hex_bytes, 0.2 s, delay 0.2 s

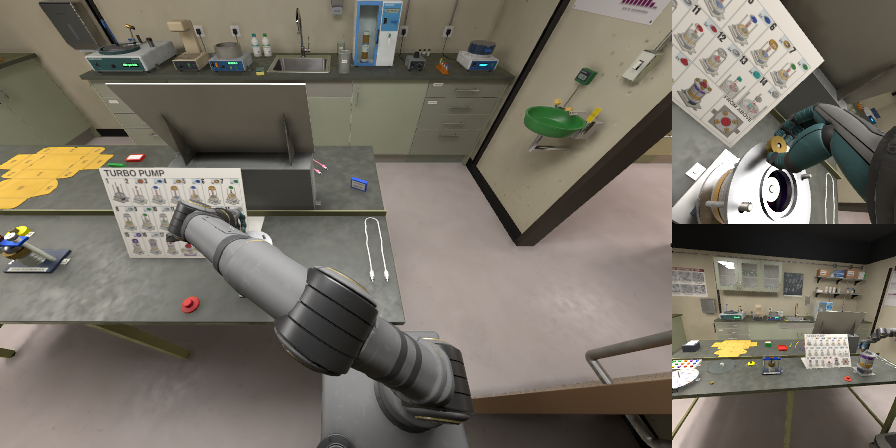R -267 490 375, 0 100 3, 1 -3 100, 20, tips 13 23 104, 20 56 105, 5 56 105. Base. Head 0 50. Camera 687, 0 77 64, 100 0 0

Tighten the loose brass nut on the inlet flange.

7FE7FE8087FB7EA9D6EF28017E681080381780580081680B800800800800800
